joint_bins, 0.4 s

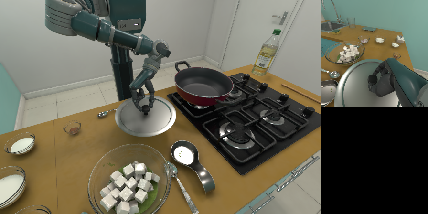R joints 94 23 -114 100 -123 101 1, 585 -109 122, 51 -1 -86, -3 -100 -1, 15, tips 15 27 124, 15 68 125, 7 45 62, -10 42 56, -22 42 51. Torso joints 788. Camera 1027 -290 515, -67 37 -64, 47 88 2

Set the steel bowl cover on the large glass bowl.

133 136 127 80 123 96 77 0 128 128 128 128 128 128 128 128 128 128 128 128 128 128 128 129
